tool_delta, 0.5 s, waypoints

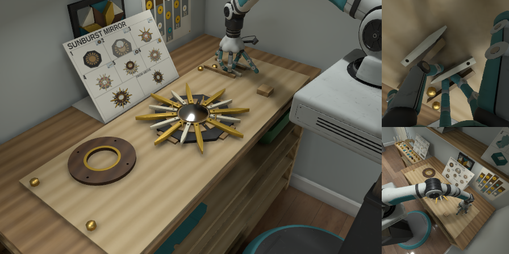R 177 712 1321, 0 100 0, -72 0 -69, 23, tips 0 -20 147, 113 -37 129, 12 16 147, -11 16 147, -113 -37 129. Base. Camera 743, 0 62 78, 100 -1 0

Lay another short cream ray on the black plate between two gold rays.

R500500501500500500494t500504500i500500500m499498500r501498500l500500500 B500500500
